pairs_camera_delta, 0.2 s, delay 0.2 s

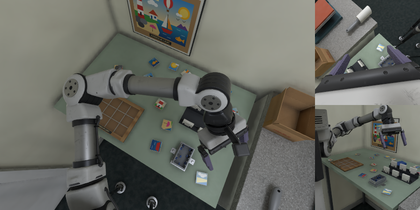R 199 142 429, 38 75 54, -86 50 -10, 110. Base. Camera 1561, -1 -36 -93

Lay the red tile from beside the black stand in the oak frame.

position x=+0 y=+0 z=+0 | base forward=+7 left=-12 turn_left=+0.0
